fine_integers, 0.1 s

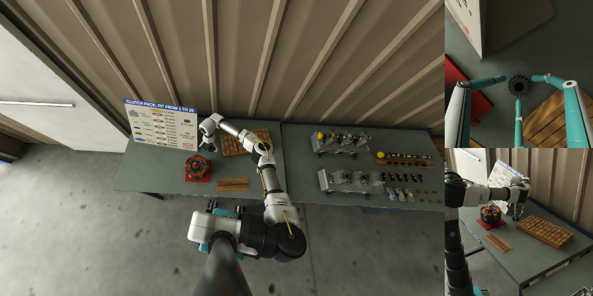R 526 198 23, 0 0 -100, 53 -85 0, 67, tips 0 -40 199, 35 20 199, -35 20 199. Base. Camera 40 10 1117, 41 8 -91, 20 -98 0
52597,19813,2294,30154,8738,-48,6745,0,-4027,19947,3477,2002,19928,-3462,2000,19932,0,0,0

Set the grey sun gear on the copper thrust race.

52685,19824,1550,30157,8736,-30,6742,0,-4080,19950,3422,2011,19947,-3483,2022,19934,-20,6,0
